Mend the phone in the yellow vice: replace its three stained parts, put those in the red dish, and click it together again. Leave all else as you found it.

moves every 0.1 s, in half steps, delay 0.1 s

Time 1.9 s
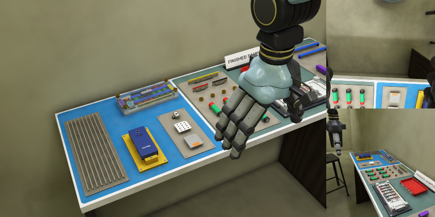C539 R546622378500600499408500460152t500408676i530590678m500590678r470590678e578467307

hold
B504500500
B513500500
B526500500
B539500500
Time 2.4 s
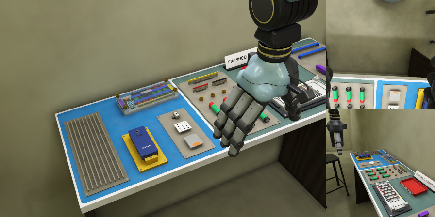C539 R545622381500600500408500460152t500408676i530590678m500590678r470590678e577467308

B550500500
B558500500
B563500499
B565500499
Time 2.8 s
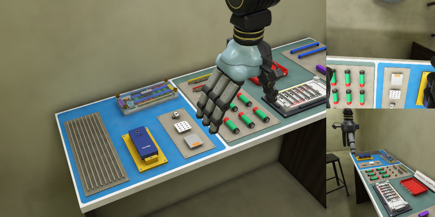C539 R536622401500600500408500460152t500408676i530590678m500590678r470590678e569467326

B565500500
B562500500
B555500500
B546500500
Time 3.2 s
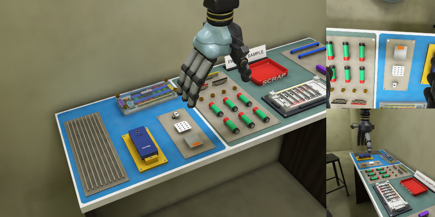C539 R526622425500600499408500460152t500408676i530590678m500590678r470590678e559467351

B535500500
B522500499
hold
hold
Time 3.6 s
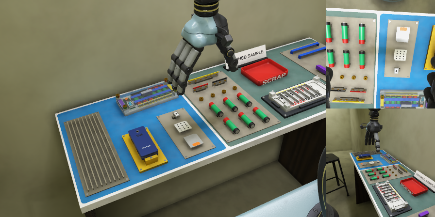C539 R521622437500600499408500460152t500408676i530590678m500590678r470590678e553467365

hold
hold
hold
hold
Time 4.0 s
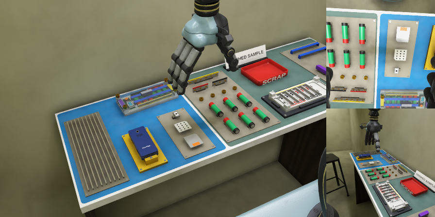C539 R521622437500600499408500460152t500408676i530590678m500590678r470590678e553467365

hold
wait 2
Ri500507497r500507497
Ri500517491r500517491
Ri500523487r500523487
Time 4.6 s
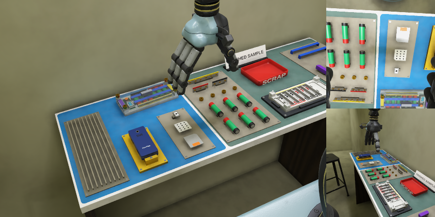C539 R521622437500600499408500460152t500408676i530592678m500590678r470592678e553467365

Ri500522486r500522486
Ri500516489r500516489
Ri500511492r500511492
Ri500507494r500507494
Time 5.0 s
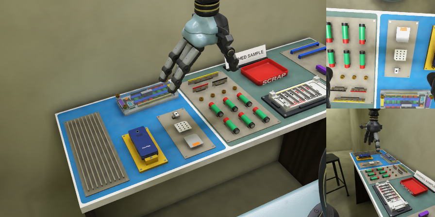C539 R521622437500600499408500460152t500407676i530617663m500590678r470617663e553467365

hold
R498500499t500502500m500498500
R493502492t500506500m500495500
R484504485t500508500m500492500
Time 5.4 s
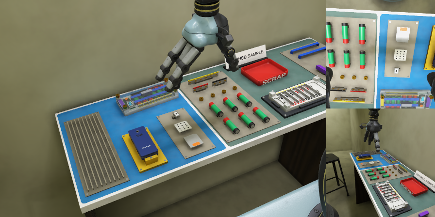C539 R521622437500600499408500460152t500408676i530624657m500590678r470624657e553467365

R472506477t500510500m500491500
R466508472t500510499m500490499
R462508467t500509499m500490499
R462508464t500507500m500490500
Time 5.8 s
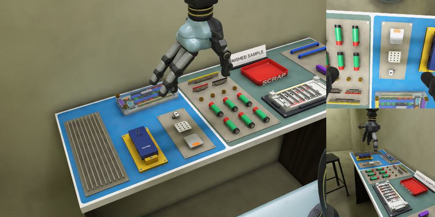C539 R516623432500600499408500460135t500419676i530624657m500578678r470624657e550467364

R459508464t500506500m500490500
R459510464t500506500m500489500
R459510464t500507500m500489500
R460510463t500508500m500489500
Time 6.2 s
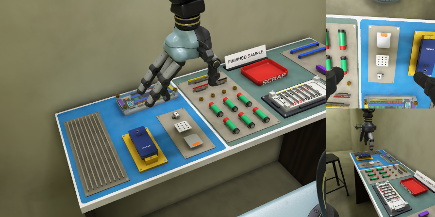C539 R508625425500600499408500460114t500428676i530624657m500565678r470624657e545466362

R462510464t500508500m500489500
R461510466t500509500m500489500
R461508466t500509499m500488500
R460508463t500509499m500488500
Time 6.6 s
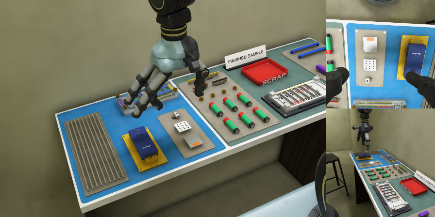C539 R499627418500600500408500460092t500436676i530624657m500551678r470624657e541466361

R460510463t500509500m500488500
R459510464t500509500m500489500
R458510466t500510500m500489500
R459508464t500511500m500495500
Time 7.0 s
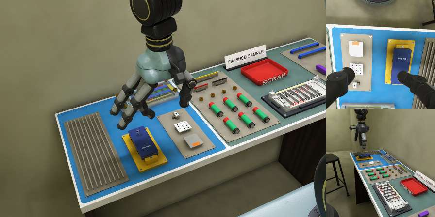C539 R491629410500600500408500460067t500446676i530624657m500537678r470624657e535466359

R462510464t500511500m500495500
R464510465t500512500
R466508469t500512500
R469504474502500501500t500501500m500498500
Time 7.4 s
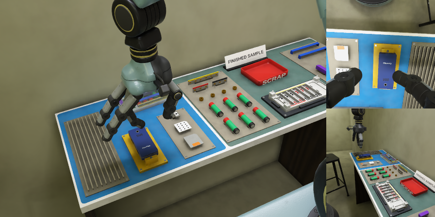C539 R483631403500600500408500460048t500459676i530624657m500530678r470624657e530466358

R479502482t500508498i500498502m500485496r500498502
R487500488t500502500i500501500m500500501r500501500
R494502495t500505500m500504501
R498504499t500501500m500504501
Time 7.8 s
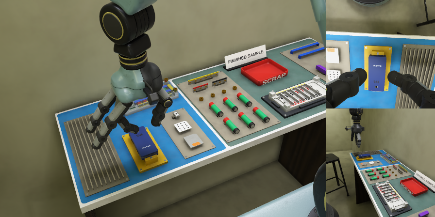C539 R478632398500600500408500460032t500466675i530624657m500521677r470624657e526466356

Rt500503500m500503500
hold
hold
R497514510m500498500
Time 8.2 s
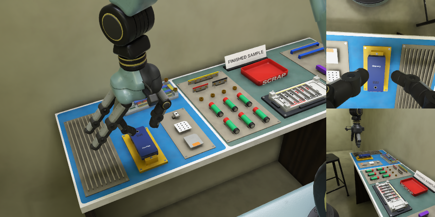C539 R478632398500600500408500460036t500469675i530625656m500528678r470625656e526466356

R494532525t500503500
R489554542t500505499i500498502m500490497r500498502
R486564549t500500501i500499500m500499500r500499500
R488560543t500501500m500499500
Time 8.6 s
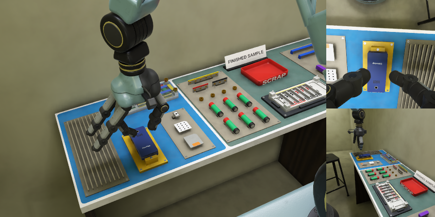C539 R476640404500600500408500460027t500472675i530625657m500522677r470625657e523471363

R492548531t500508498i500498502m500489497r500498502
R495532516t500501500i500503497m500502501r500503497
R497520508i500505496r500505496
R500512503
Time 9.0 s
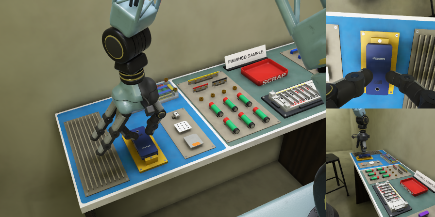C539 R474650410500600500408500460022t500475675i530621660m500520677r470621660e518480372

R502506501
hold
hold
hold
R500502500
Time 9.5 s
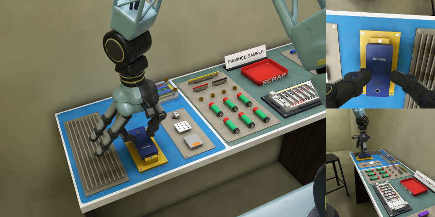C539 R474651410500600500408500460029t500473675i530625657m500525678r470625657e517481373

R500508500
R500512500498498499500
R500512500
R500510500500500500500
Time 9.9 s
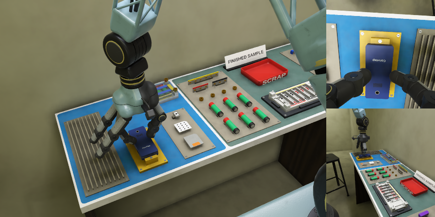C539 R474653410500600500409500459029t500473675i530625657m500525678r470625657e517482373

R500508500
R500510500
R500512500
R501512498
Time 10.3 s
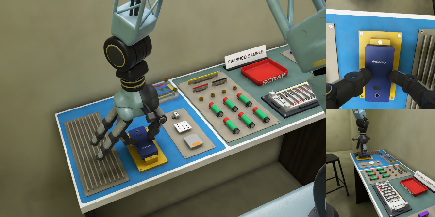C539 R474655410500600500408500460029t500473675i530625657m500525678r470625657e516483375

R500500500
hold
Rt500499501
hold
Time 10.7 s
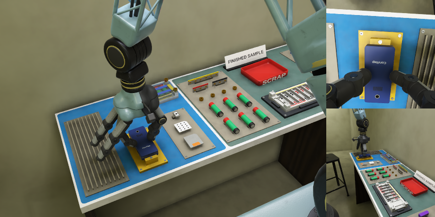C539 R474655410500600500408500460030t500473676i530625657m500525678r470625657e515483375

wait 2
Rm500499500
Rt500504500m500496500
Rt500505500m500495500
R500502497t500505500m500495500
Rt500501500m500494500
Rm500493499
Rm500493499
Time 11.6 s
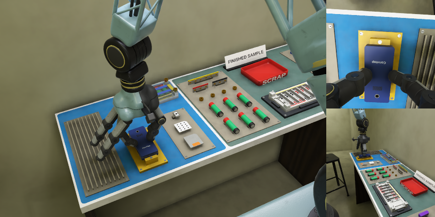C539 R474655410500600500408500460026t500473677i530625657m500522679r470625657e515483375

Rm500493499
Rm500497499
R503504500t500514495i500497503m500480492r500497503
Rt500525490i500494505m500465483r500494505
Rt500532485i500493506m500454473r500493506
Ri500492506r500492506
Ri500492506r500492506
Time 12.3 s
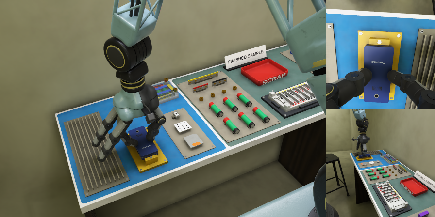C539 R474655410500600500408500460025t500473676i530620661m500521679r470620661e516483375

Ri500492506r500492506
Ri500492505r500492505
Ri500492505r500492505
Ri500492505r500492505
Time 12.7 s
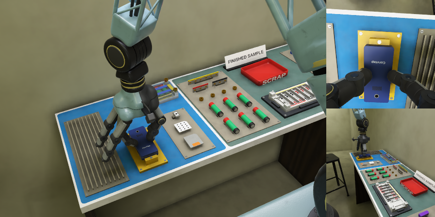C539 R474655410500600500408500460025t500473676i530610668m500522679r470610668e516483375

R503500500t500532485i500492505r500492505
R503498500
R503492500
R503488500
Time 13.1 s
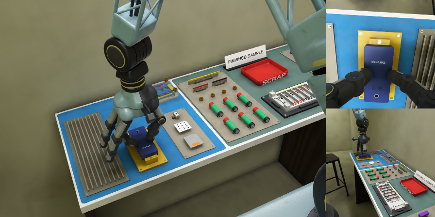C539 R474655410500600500408500460025t500473676i530601674m500522679r470601674e516483375

R500484500
R500484500
R500488500
hold
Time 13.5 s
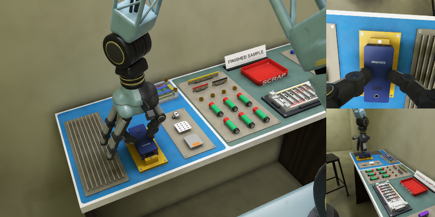C539 R474652410500600500408500460025t500473676i530599675m500522679r470599675e517481373

hold
R499500502
R500494500t500528488m500460479
R500488500t500522492i500499500m500468485r500499500
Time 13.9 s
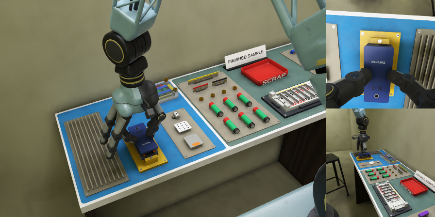C539 R474651410500600500408500460025t500473676i530599675m500521679r470599675e517481373

R502482501t500518494m500474489
R498480499t500515495i500499500m500478491r500499500
R478488489t500513496i500498501m500481493r500498501
R454500475t500512496i500497501m500483493r500497501
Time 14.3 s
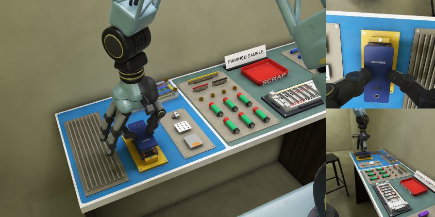C539 R474648410500600500408500460025t500473676i530598675m500522679r470598675e519479371

R430506463t500511496m500484494
R418508456t500510497m500485495
R414506455t500509497i500499500m500486495r500499500
R412508454m500487495
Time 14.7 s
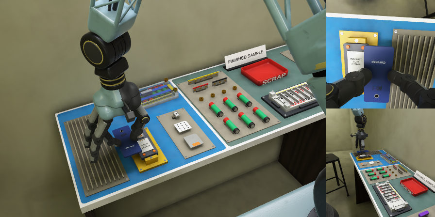C539 R461649404500600500408500460025t500473676i530595676m500522679r470595676e510480368

R415514454
R421520456
R443528470500500503500t500508498m500488496
R468534483
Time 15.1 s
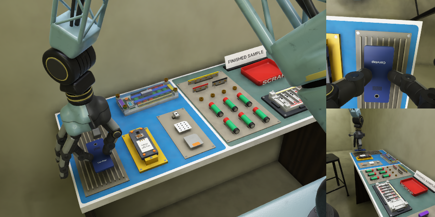C539 R444651394501600500408501460025t500473676i530594676m500522679r470594676e498484364

R488530496
R498522499
R500514500
hold
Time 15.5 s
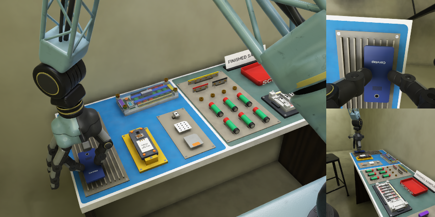C539 R439658392500600500408500460025t500473676i530594676m500522679r470594676e493489365

R500502500
hold
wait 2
R502502501
R503504502
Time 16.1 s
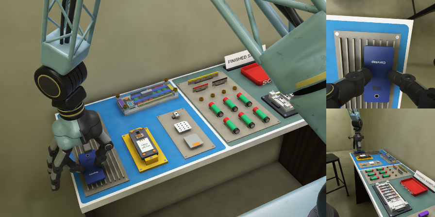C539 R439659392500600500408500460025t500473676i530594676m500522679r470594676e492489365

R502506501
R500506500
R500506500
R502508501
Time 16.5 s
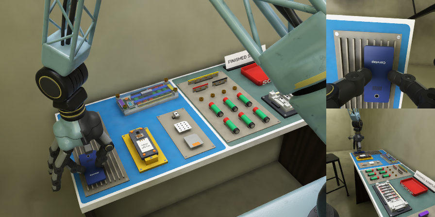C539 R439660392500600500408500460025t500473676i530594676m500522679r470594676e492490366

hold
hold
hold
R500502500
R500504500
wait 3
R500502500
R500498500i500501500m500489496r500501500
Rt500505498i500508496m500493497r500508496
Rt500500499i500517491m500501498r500517491
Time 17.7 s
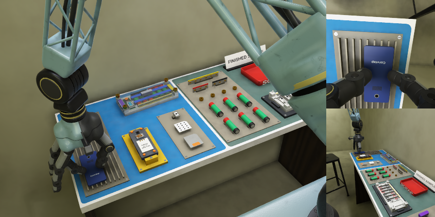C539 R440661392500600500408500460025t500473677i530594676m500522679r470594676e492491366

Rt500496499i500522487m500506499r500522487
Rt500495500i500519487m500507500r500519487
Ri500514489r500514489
Rt500498500
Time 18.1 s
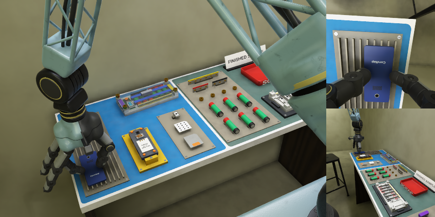C539 R440660392500600500408500460032t500471676i530616664m500526678r470616664e492491366

hold
hold
Ri500501499r500501499
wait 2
R500488500
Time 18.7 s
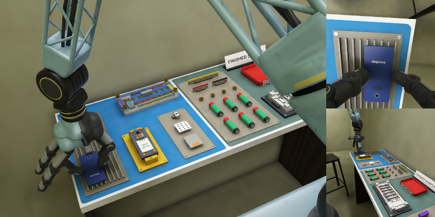C539 R440660392500600500408500460036t500469676i530624657m500529678r470624657e492491366

R501476498t500501500m500499500
R503466500500506500500t500503499i500499501m500495498r500499501
R506466502500514500500t500501500i500501500m500499500r500501500
R520468513500534500500
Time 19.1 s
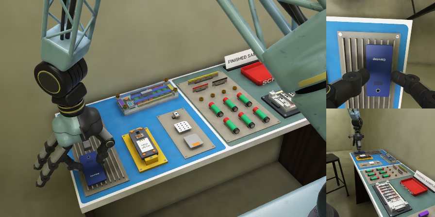C539 R440655392499600500407500462033t500470676i530624657m500526677r470624657e494488365

R542476521500556500500
R558484529500566500500
R564494531500568500500
R566496535500568500500
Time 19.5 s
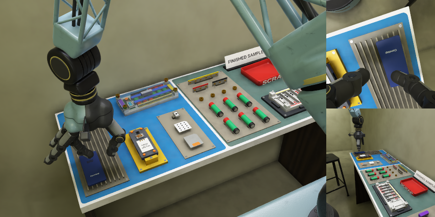C539 R449651397500600500400500501034t500470676i530624658m500527678r470624658e497483361

R568498533498566499500
R568498533498566499500
R568500533500566500500
R564500531500566500500
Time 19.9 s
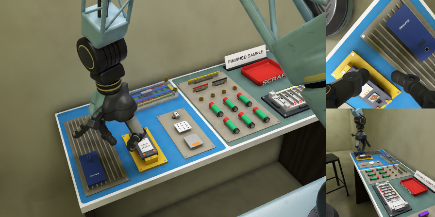C539 R463651404500600500412500548034t500470676i530624658m500527678r470624658e501481361

R558500529500566500500
R546502522500568500500
R532504514501564498500
R517508508501544498500
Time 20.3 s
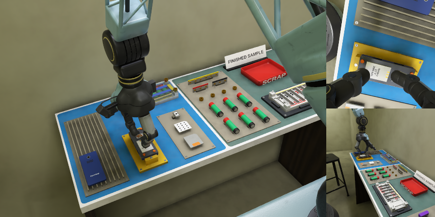C539 R474651409500600500446500584034t500470676i530624658m500527678r470624658e503480362

R506510505500524500500
R503508502
R502504501
hold
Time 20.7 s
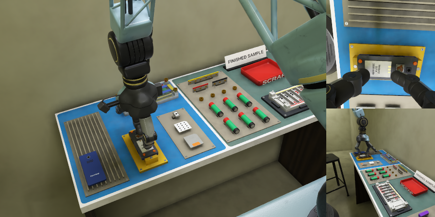C539 R476653410500600500460500592034t500470676i530624658m500527678r470624658e501481362

hold
hold
R501506498
R500510497
R500514497
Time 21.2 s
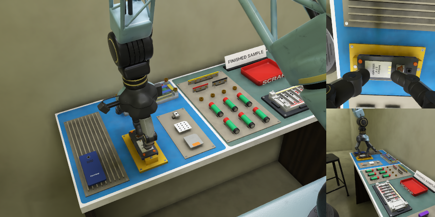C539 R476653410500600500460500592034t500470676i530624658m500527678r470624658e501481362

R500512500t500502500i500501499m500498500r500501499
R500510500t500505500m500495500
Rm500495500
Rt500505500m500495500
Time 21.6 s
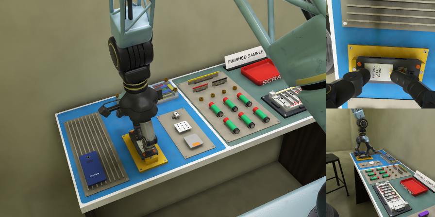C539 R476656410500600500460500592029t500472676i530623659m500525678r470623659e500483364

Rt500501500m500498500
Rt500503499i500500499m500494498r500500499
Rt500504498i500496504m500492497r500496504
Ri500493505r500493505
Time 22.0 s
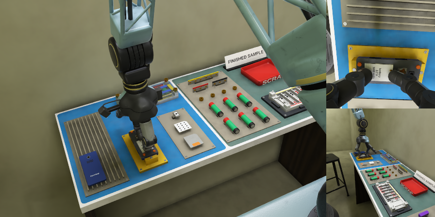C539 R475656410500600500460500592026t500474676i530622659m500523678r470622659e500483364

Ri500494505r500494505
Ri500493505r500493505
R500498500i500492505r500492505
R500494500i500496502r500496502
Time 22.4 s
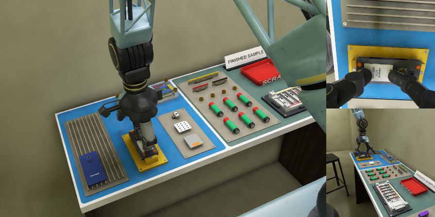C539 R475656410500600500460500592026t500474676i530615665m500523678r470615665e500483364

R500490500
R500490500
R500494500
hold
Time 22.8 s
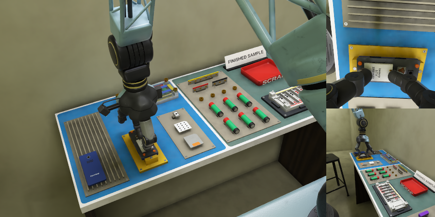C539 R475654410500600500460500592026t500474676i530605672m500523678r470605672e501482363

hold
R500496500
R500494500
R501490498
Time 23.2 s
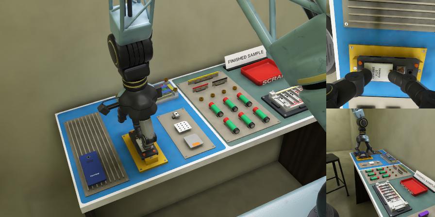C539 R475654410500600500460500592026t500474676i530605672m500523678r470605672e501481362

R503490500
R502486501
R496484499
R476488495e482498481
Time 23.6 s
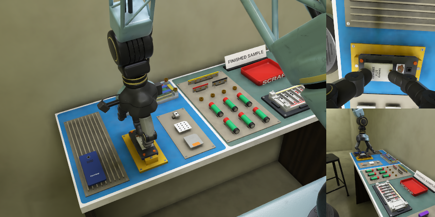C539 R476651410500600500460500592026t500474676i530605672m500523678r470605672e502480361

R453496490e467506478
R428502483e455514476
R414502478e452516474
R410506477
